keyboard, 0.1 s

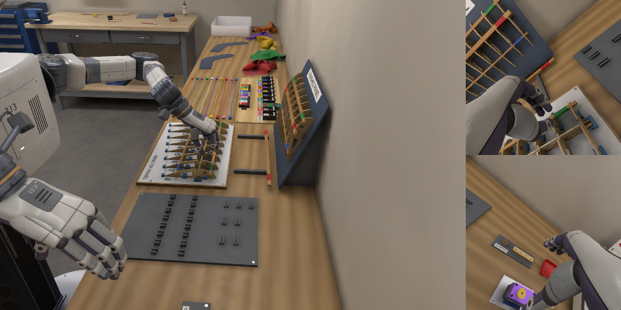R -218 383 327, 0 100 -1, 100 0 -7, 96, tips 15 -12 123, 21 106 124, 4 106 125, -13 107 122, -28 104 102. L -80 562 901, 7 100 -1, -99 7 10, 9, tips 15 -35 125, 24 -59 125, 6 -59 125, -10 -41 66, -22 -40 59. Base. Camera 646, 0 54 84, 100 -1 0

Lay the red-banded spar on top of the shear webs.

L> d20 w11 x1
